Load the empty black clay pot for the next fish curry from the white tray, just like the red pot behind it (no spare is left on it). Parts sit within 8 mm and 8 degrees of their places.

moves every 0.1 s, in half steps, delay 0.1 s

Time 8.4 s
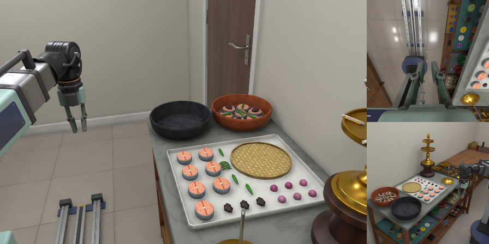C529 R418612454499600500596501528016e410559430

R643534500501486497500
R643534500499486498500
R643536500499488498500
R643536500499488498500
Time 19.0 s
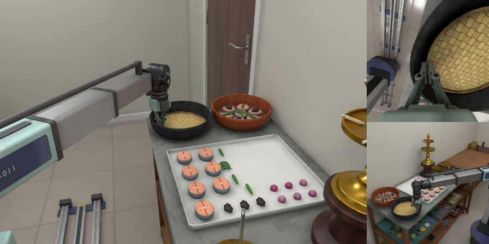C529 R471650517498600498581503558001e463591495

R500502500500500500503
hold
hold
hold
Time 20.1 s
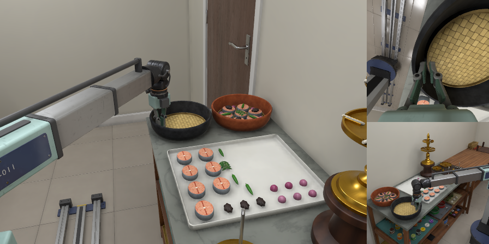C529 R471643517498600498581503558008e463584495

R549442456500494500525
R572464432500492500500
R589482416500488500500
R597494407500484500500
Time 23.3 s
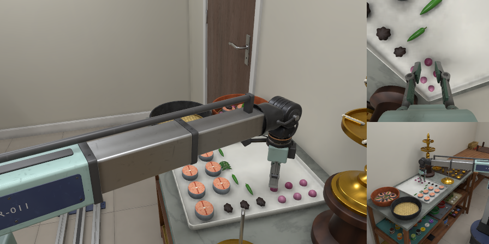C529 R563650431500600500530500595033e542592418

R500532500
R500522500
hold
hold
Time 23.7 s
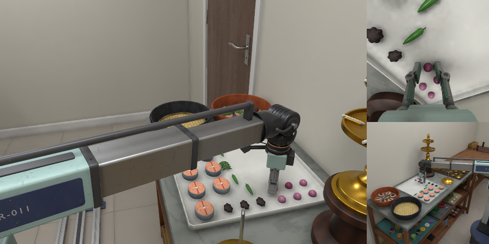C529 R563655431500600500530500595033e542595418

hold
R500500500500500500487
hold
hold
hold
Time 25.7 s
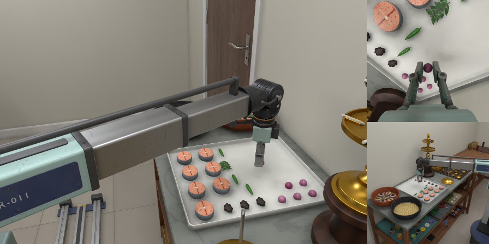C529 R554641449500600500530500595022e534583434

R435484619
R435484619
R433484620
R433484620
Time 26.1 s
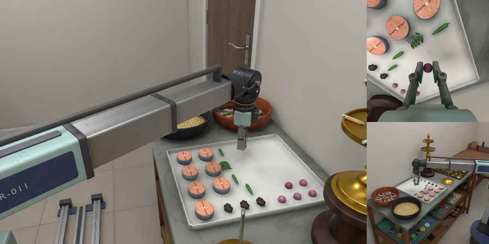C529 R543638469500600500530500595022e525581452

R435486619
R435486619500498500500
R435488619
R434490622
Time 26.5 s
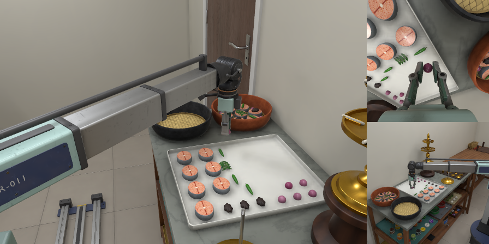C529 R532635488500600500530500596022e516579470

R434494622
R435498619
R436502614
R442506604
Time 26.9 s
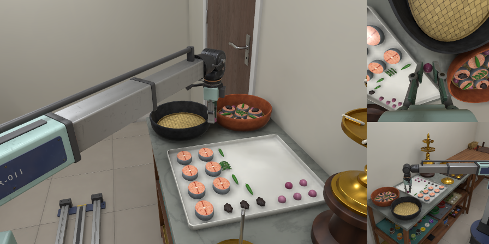C529 R521634508500600499529501596022e506577489

R454508584
R466506564
R480504535
R491502516
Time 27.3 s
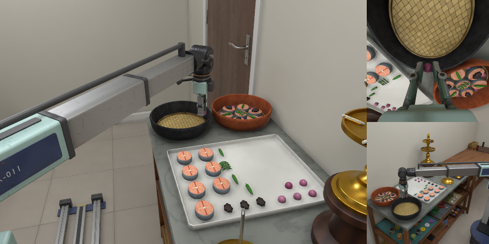C529 R513635524500600499529501596022e499578503

hold
hold
R500524500
R501550502
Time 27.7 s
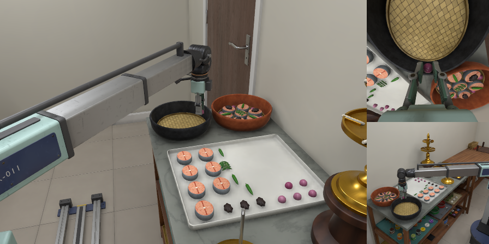C529 R511636526500600500529500596022e498579505

R501574502
R501580502
R500566500
R499550498
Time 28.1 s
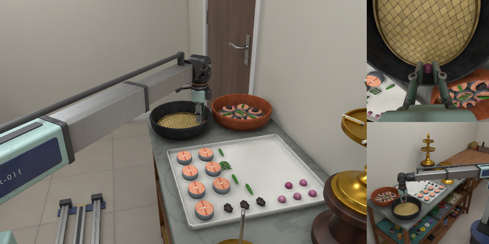C529 R512648526500600500529500596022e499590505

R500532500
R500520500
hold
R500504500500500500507
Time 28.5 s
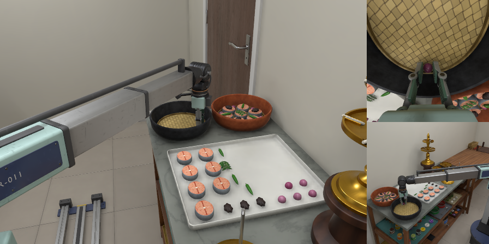C529 R512652526500600500529500596022e499593505

hold
hold
hold
hold
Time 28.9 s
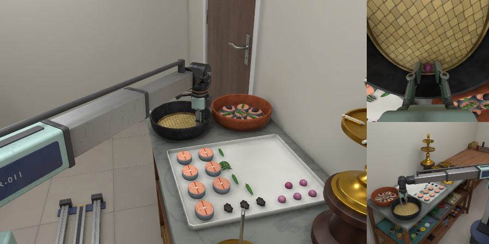C529 R512653526500600500529500596029e499594505

hold
R500482500
R500460500
R500430500
R503412496
R513414482500502500500
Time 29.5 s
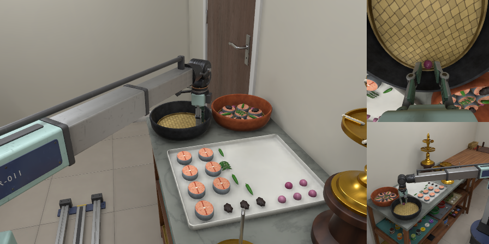C529 R512646526500600500529500596029e499586505

R528430460500506500504
R549456431500514500500
R564478409500520500500
R575494394500528500500
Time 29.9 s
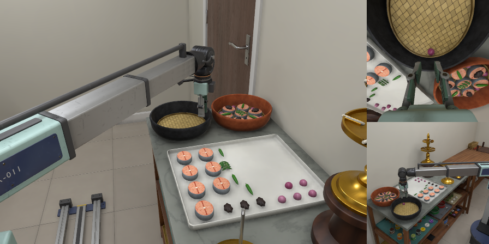C529 R515635521500600500532500595033e502578500

R581502388500534500500
R580508387500540500500
R580512387500542500500
R580516387500542500500
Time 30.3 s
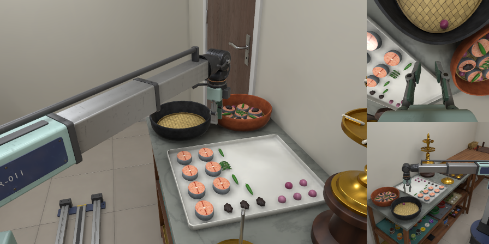C529 R530635500500600500551500586033e515578479

R582518386500542500500
R580520387500542500500
R580520387500544500500
R580520387500544500500
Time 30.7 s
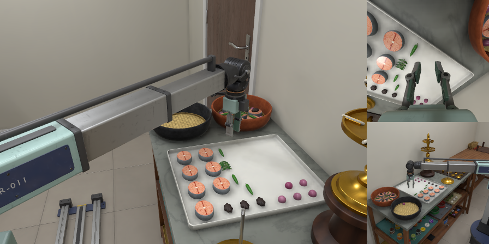C529 R541637484500600500568500573033e524580466

R580518387499544498500
R580518387499542498500
R580518387499542498500
R581518388500542500500
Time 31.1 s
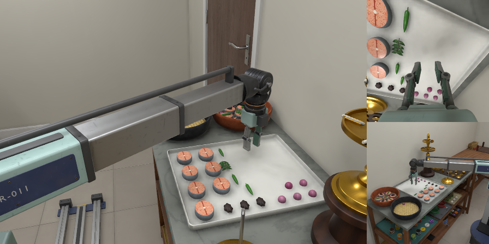C529 R555640465500600500584500554033e536583449

R581518388500540500500
R576518393500536500500
R570518399498530501500
R557514420498522501500
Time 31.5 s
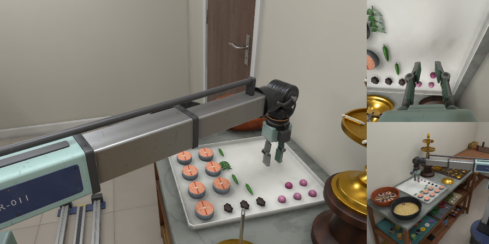C529 R569644445500600501595500531033e550586429

R541510441500516500500
R523506467
hold
hold
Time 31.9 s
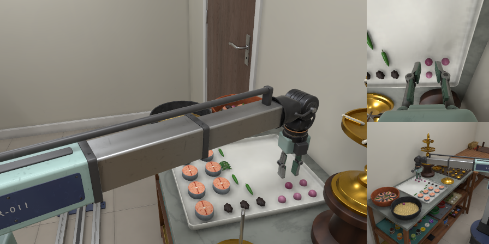C529 R576646435500600501597500522033e555588422

hold
R502520499
R502538499
R502548499
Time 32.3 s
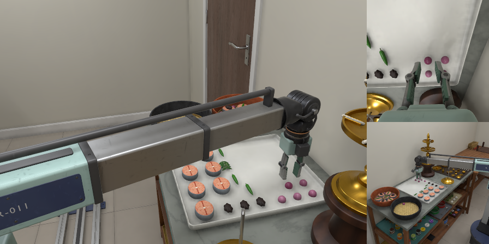C529 R576646435500600500598500522033e555588422

R502544499
R500532500
R500522500
hold
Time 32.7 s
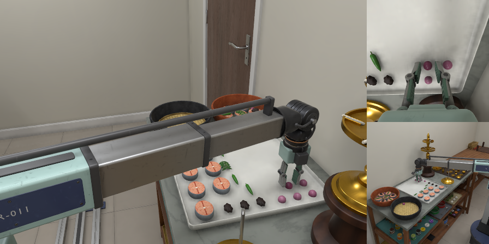C529 R577653434500600500598500522033e555595421

hold
hold
R500500500500500500487
hold
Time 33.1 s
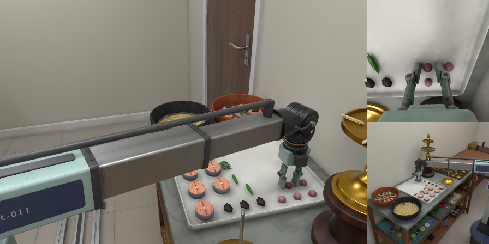C529 R577655435500600500598500522033e555596422

hold
hold
hold
hold
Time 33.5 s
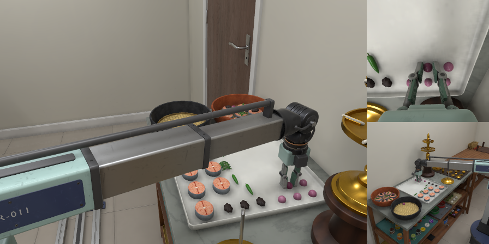C529 R577655435500600500598500522022e555596422

R500500500500500500497
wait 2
R500480500
R497462504
R489440513
R471434527
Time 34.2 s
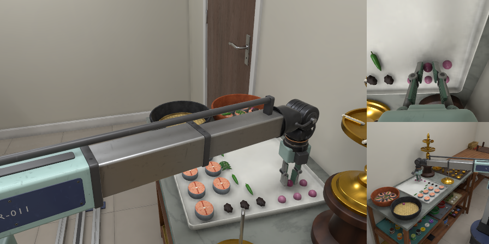C529 R576650435500600500598500522022e555591422

R447442549
R425454572
R409470588
R402480596
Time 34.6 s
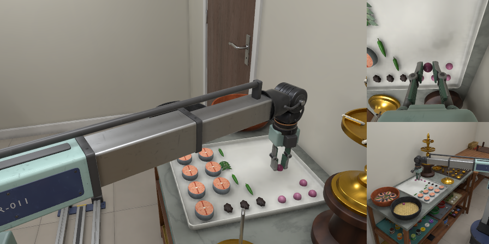C529 R566641445500600500597500522022e545584431

R400484597
R400484597
R398484598
R397484596
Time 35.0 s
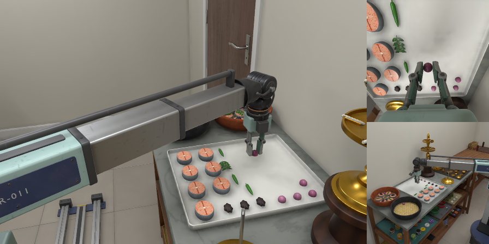C529 R551639459500600500598500522022e534582441

R397484596
R399486595
R400486597
R400486597
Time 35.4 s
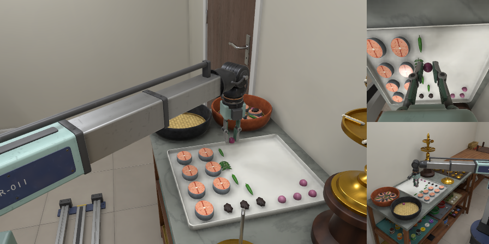C529 R534636475500600500598500522022e519580455

R398486598
R398490598
R398494598
R400498597500500500500
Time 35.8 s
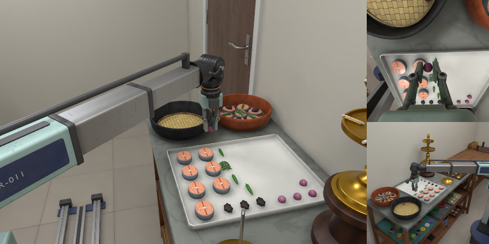C529 R517634491500600500598500522022e504578470

R404502592
R410504587
R429506570
R446506552
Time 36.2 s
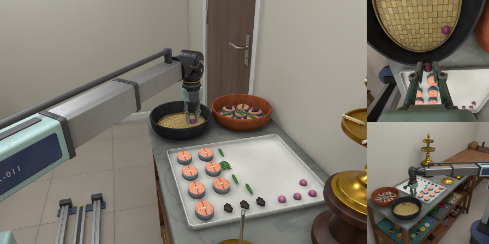C529 R502635507501600500598499522022e490578484

R470504528
R484502513
hold
hold
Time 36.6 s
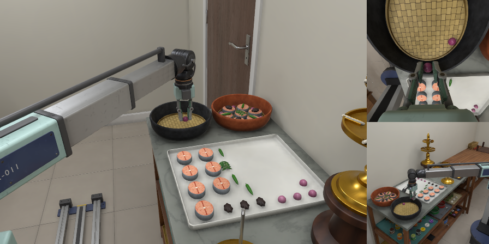C529 R496635512500600500598500522022e484578490

hold
R502524499
R502550499
R502574499
R500582500
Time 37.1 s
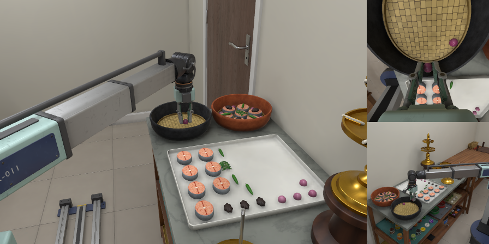C529 R496640512500600500598500522022e484581490

R500568500
R499552498
R500532500
R499520498
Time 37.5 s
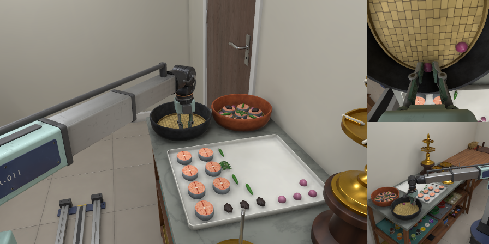C529 R496651512500600500598500522022e484591490

hold
R500504500500500500507
hold
hold
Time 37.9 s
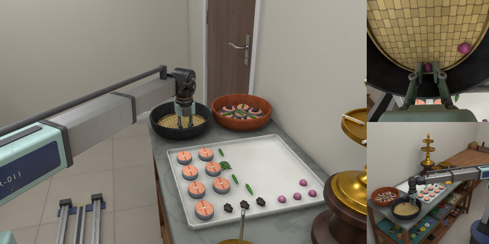C529 R496653511500600500598500522022e484594490

hold
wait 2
R500480500
R500456500
R500426500
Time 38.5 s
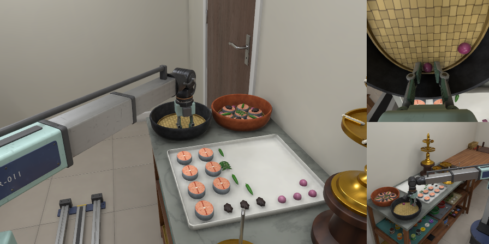C529 R496652512500600500598500522029e484593490

R504410495
R524414480
R546432459500500500504
R575460437
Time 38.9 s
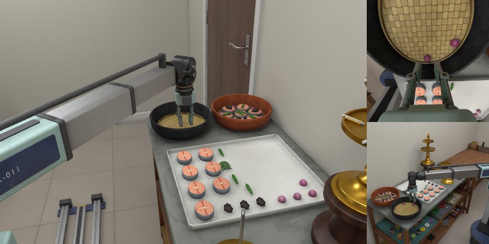C529 R497639511500600500597500522029e485582489

R596482421
R608496410
R613504407
R613510405
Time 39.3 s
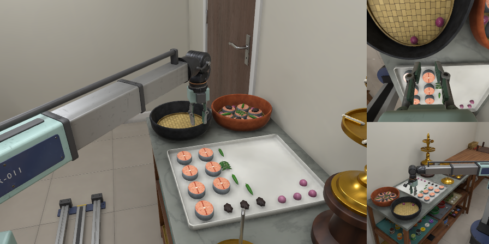C529 R511634499500600500598500522033e497577478

R613514407
R614516407
R614518407
R613518405
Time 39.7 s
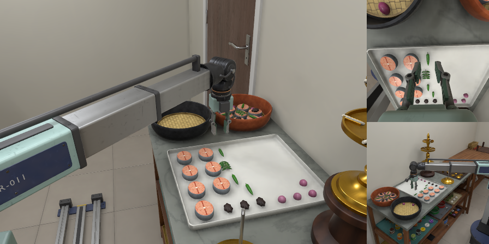C529 R530636484500600500597500522033e514579465

R613518405
R613518405
R613518405500502500500
R613518405
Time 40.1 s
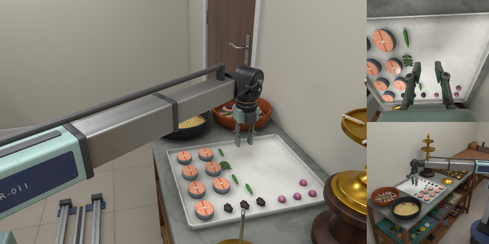C529 R549639468500600500598500522033e530582451

R613518407
R612518408
R612518408
R608518410
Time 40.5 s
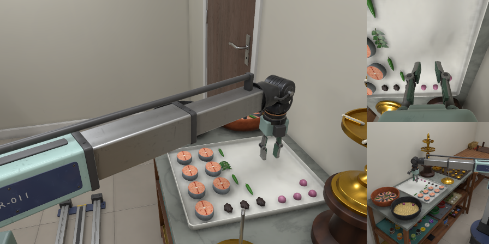C529 R568642453500600501598500521033e548584438

R601518414
R583514430
R561510449
R535504472
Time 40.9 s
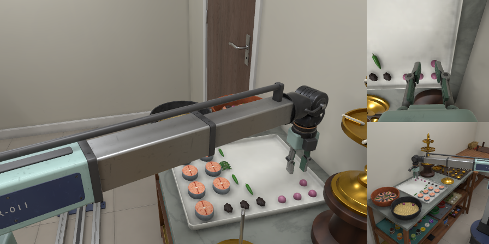C529 R585645438500600501598500521033e563587425

R516502487
hold
hold
hold
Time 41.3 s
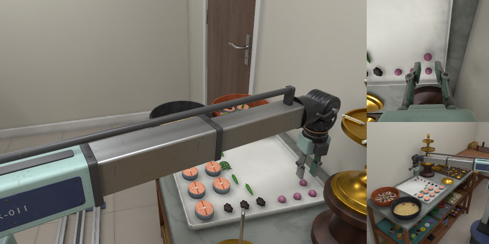C529 R589645435500600501598500521033e567588422

R501522502
R499540503
R501550502
R501544502
R500532500
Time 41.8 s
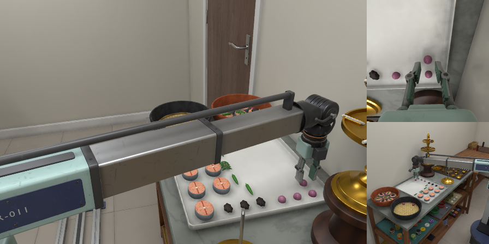C529 R589651435500600500598500521033e567593423

R500522500
hold
R500504500
hold
